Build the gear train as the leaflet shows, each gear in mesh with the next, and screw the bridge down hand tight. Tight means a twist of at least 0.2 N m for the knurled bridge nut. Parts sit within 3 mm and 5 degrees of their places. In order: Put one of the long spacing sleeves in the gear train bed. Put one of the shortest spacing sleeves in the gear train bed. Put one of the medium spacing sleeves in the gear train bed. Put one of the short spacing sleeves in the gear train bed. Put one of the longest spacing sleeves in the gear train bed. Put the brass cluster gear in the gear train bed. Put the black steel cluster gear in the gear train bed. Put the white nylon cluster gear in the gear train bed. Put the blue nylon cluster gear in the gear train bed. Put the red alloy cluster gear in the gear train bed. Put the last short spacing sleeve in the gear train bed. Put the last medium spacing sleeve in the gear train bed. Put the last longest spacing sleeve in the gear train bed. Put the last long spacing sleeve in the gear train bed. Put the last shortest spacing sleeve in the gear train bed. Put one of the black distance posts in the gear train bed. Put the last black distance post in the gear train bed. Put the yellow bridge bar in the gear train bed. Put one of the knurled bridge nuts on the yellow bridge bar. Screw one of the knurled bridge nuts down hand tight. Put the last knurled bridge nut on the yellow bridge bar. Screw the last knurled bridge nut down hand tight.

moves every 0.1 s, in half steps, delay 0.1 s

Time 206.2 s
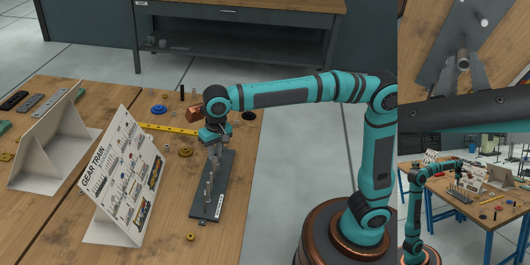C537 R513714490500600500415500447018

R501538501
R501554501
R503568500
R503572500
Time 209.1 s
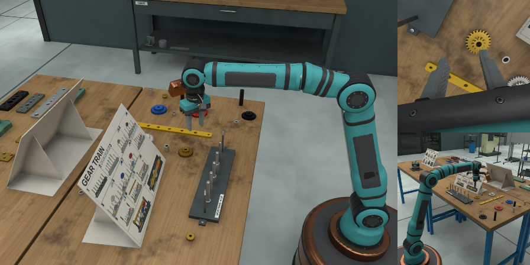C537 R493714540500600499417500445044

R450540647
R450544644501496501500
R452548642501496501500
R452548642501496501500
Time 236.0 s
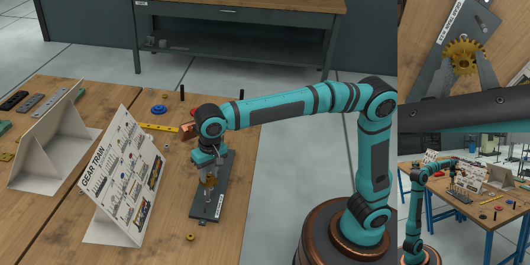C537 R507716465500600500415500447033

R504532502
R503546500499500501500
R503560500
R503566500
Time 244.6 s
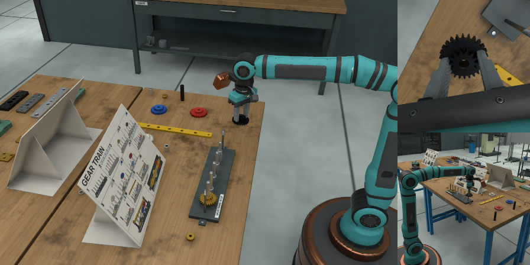C537 R539711544500600501419500442038

R442458355499506501500
R441466353
R438474353499504501500
R437484352497504500500
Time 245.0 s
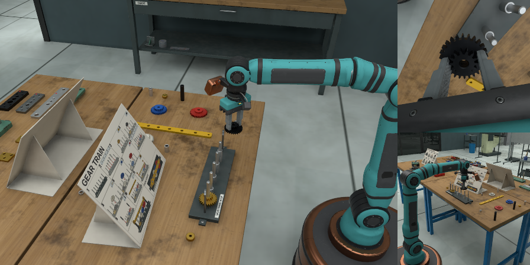C537 R529704519500600501417500444038

R435496353497504500500
R435508356
R437526364499504501500
R441538377
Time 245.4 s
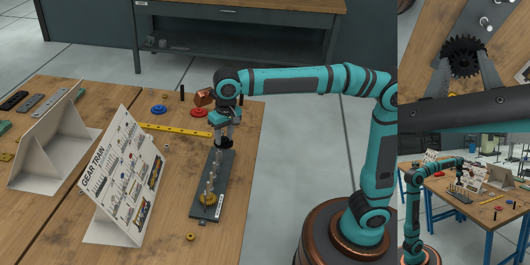C537 R518704494500600500416500446038

R453542402
R466538428
R482524460
R492510483
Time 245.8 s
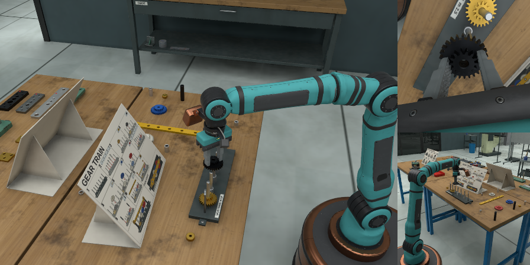C537 R510712478500600500415500447038

R499498496500502500500
hold
hold
R504506502
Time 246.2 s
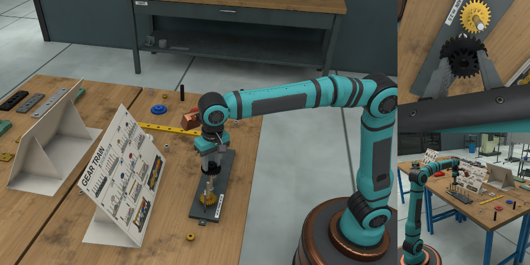C537 R509712476500600500415500447038

R506514503
R506518503
R503514503
R501512501
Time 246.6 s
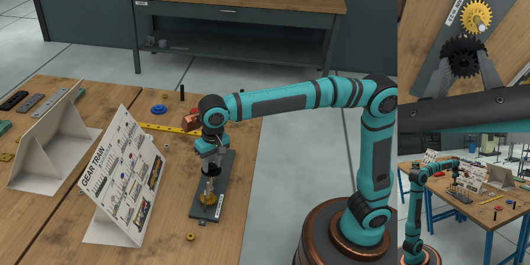C537 R510715477500600500415500447038

R501514501
R503524500
R501538499
R503550500
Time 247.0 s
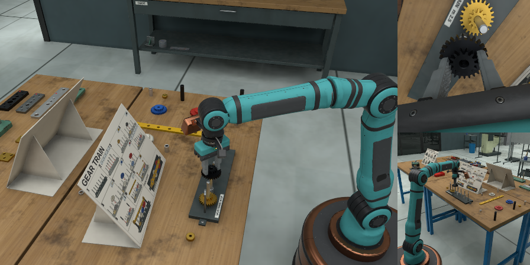C537 R510719477500600500415500447038

R503556500
R503560500
R503556500
R503546500
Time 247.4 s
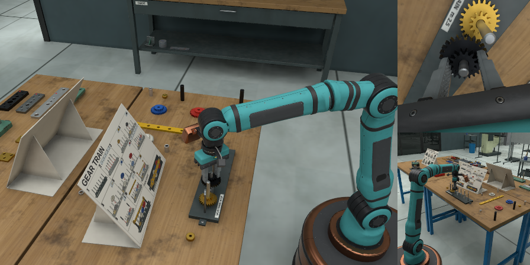C537 R510729477500600500415500447038

R503532500
R503518500
hold
hold
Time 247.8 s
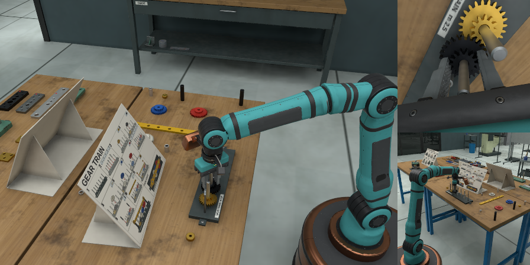C537 R510736477500600500415500447038

hold
R503498500500500500516
hold
hold
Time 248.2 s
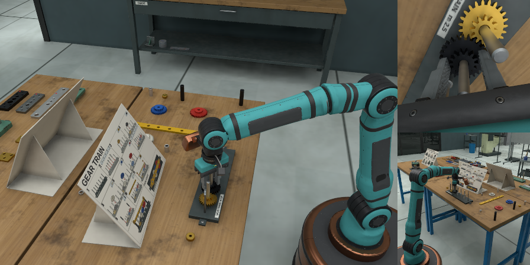C537 R510736477500600500415500447054

R501496501
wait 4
R503496503
R504496504
hold
hold
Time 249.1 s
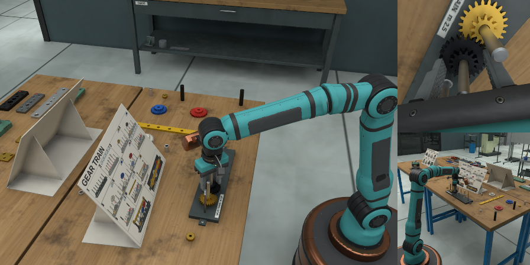C537 R510735477500600500415500447054

hold
R503472500
R503446500
R503420500
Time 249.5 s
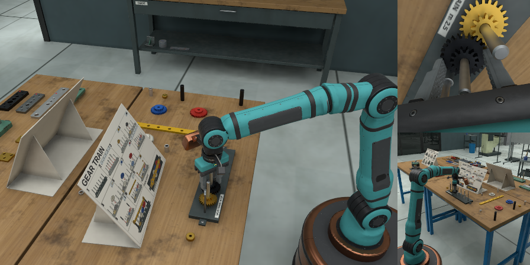C537 R510732477500600500415500447054

R504414504
R505406523499498499500
R508402547
R514408585500496500500
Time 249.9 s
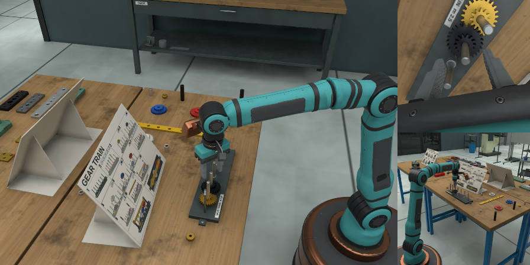C537 R510717480500600500415500447054

R517424618500496500511
R517448642500494500500
R515470652500494500500
R512492655500492500500
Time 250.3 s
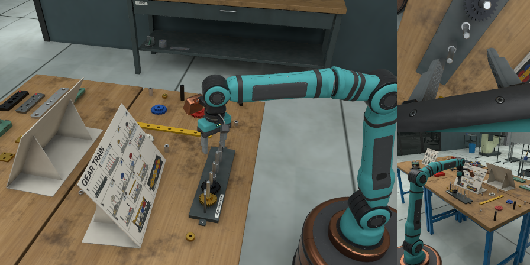C537 R512707502500600499417500444065

R512504655
R510514649501494501500
R507520638503494500500
R505518612
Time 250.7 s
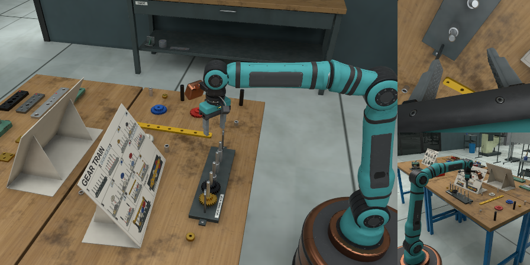C537 R514708527500600499419499441065

R504514586
R502508552
hold
hold
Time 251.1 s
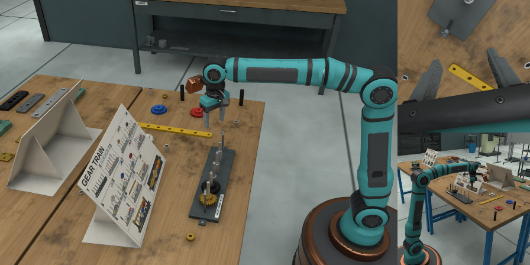C537 R514710538500600500420500440065

hold
hold
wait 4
B503500500
B510502500
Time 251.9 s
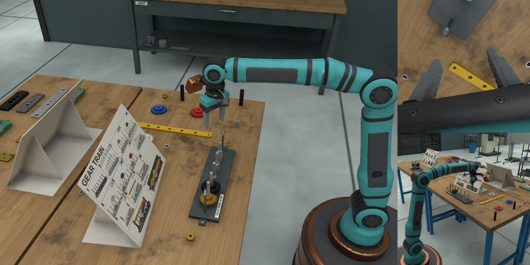C537 R514711538500600500420500440065

B522504500
B535506500
B546507500
B555509500
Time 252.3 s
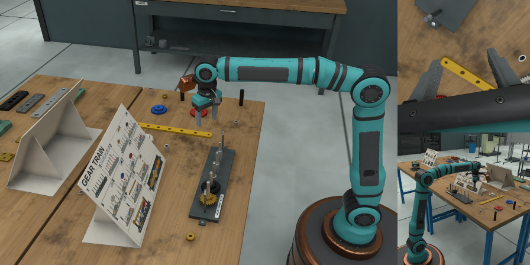C537 R502711542500600500420500440065

B562510500
B567511500
B570511500
B570511499
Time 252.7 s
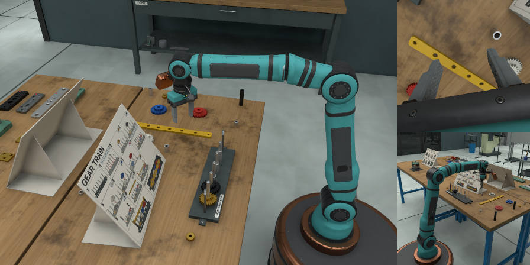C537 R476711548500600500420500440065

B568510499
B563510500
B556509500
B547508500
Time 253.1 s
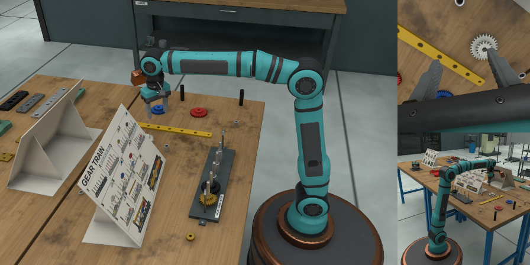C537 R451711555500600500420500440065

B536506500
B524504500
B512502500
hold
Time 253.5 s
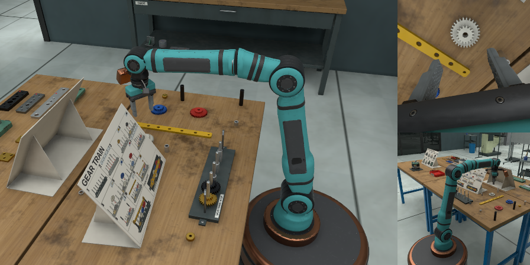C537 R441711558500600500420500440065

R503498500
hold
hold
hold
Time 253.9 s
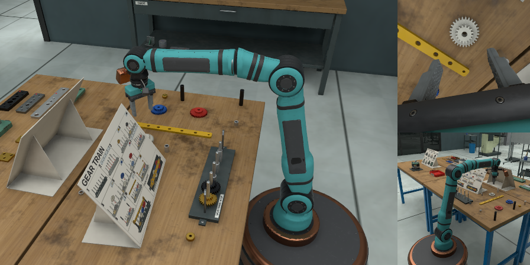C537 R441711558500600500420500440065

hold
R504528499500506500500
R506562497500512500500
R509596495500520500500
R510604493500524500500
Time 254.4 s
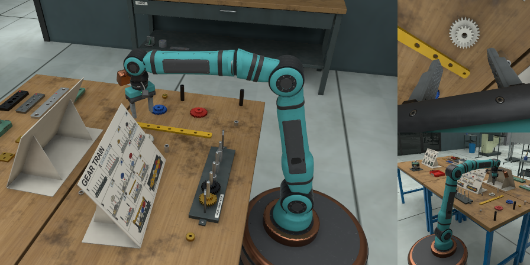C537 R441717557500600500417500444065

R512594495499522501500
R510574496499516501500
R507544499
R504518499501504501500
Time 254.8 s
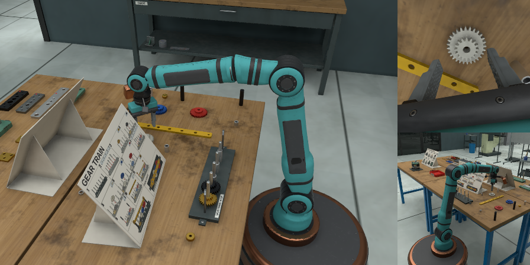C537 R443733556500600499411500454065

hold
hold
hold
R493508504
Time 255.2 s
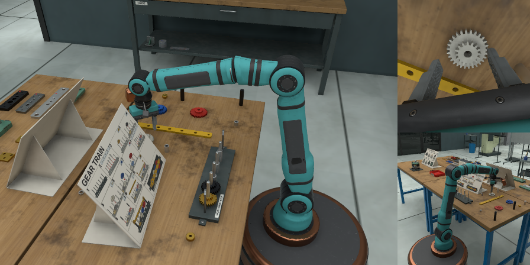C537 R443734556500600500411500455065

R486518508
R486526508
R494526505
R501526501
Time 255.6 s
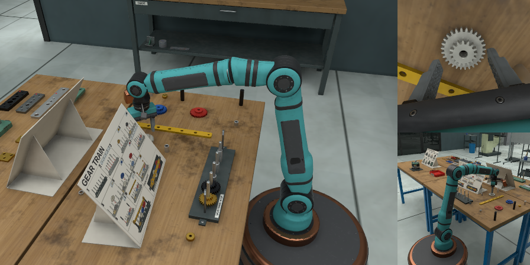C537 R440738557500600500411500455065

R503526500
R501528501
R501526501
R503516500
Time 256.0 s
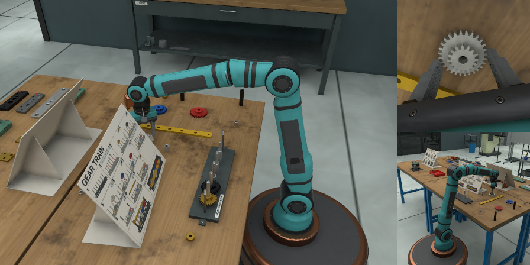C537 R440743557500600500411500455065

hold
hold
R503498500500500500469
hold
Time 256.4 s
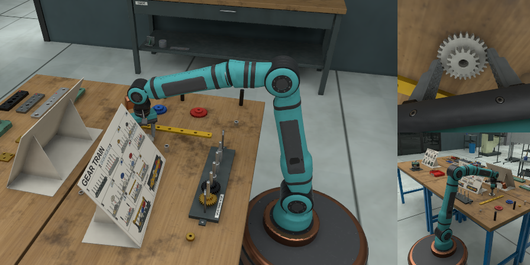C537 R441744557500600500411500455053

hold
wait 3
R513468499
R528440495
R562412478500498500500
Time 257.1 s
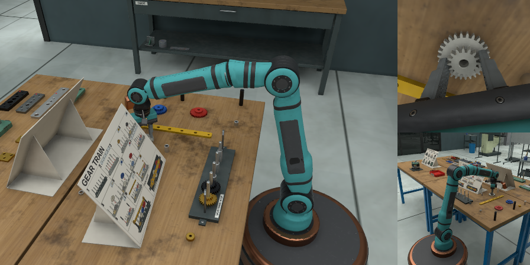C537 R441743557500600500411500455043

R594410457
R612418432500496500500
R617428411
R612440394499496499500
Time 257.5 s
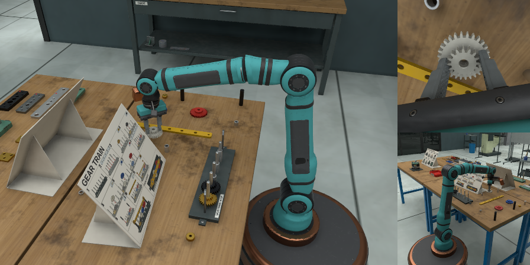C537 R456728550499600500411500454043

R604450382
R597460372499496499500
R592466366
R589470361499496499500
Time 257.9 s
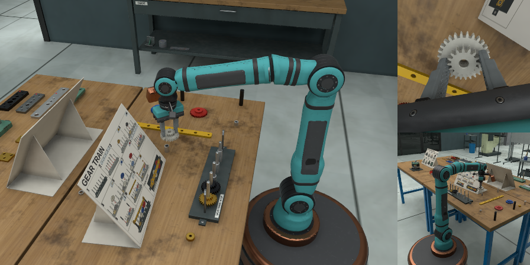C537 R474720530499600501412500452043

R585472359
R579472364
R573474373497498500500
R562476396
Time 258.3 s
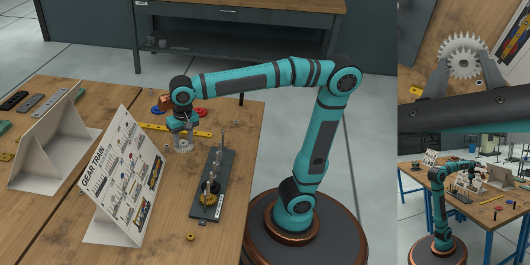C537 R488715506500600501413500451043

R550478418
R530484453
R514492476
R505496493
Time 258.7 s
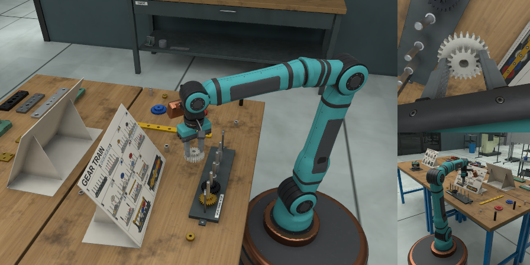C537 R495712494499600500413500450043

hold
hold
R521498497
R543500493
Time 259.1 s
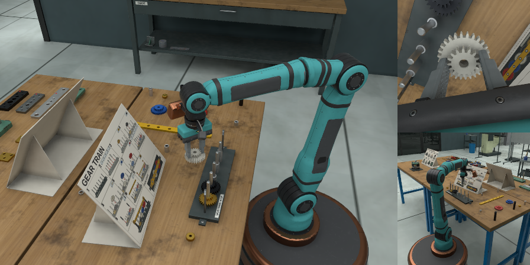C537 R496712493500600500413500450043

R567500490
R578500488
R576502487
R567502487
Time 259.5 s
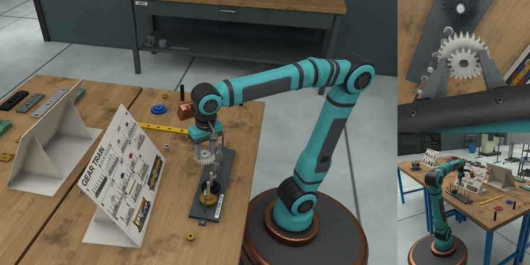C537 R508713491499600500413499450043

R544502492
R523502495
R507504499
R501508499
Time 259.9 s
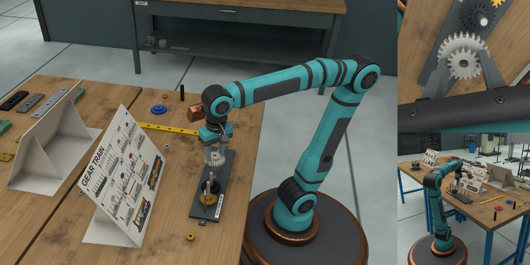C537 R513714490500600500413500450043

R501510499
R501512499
R503516500
R503522500
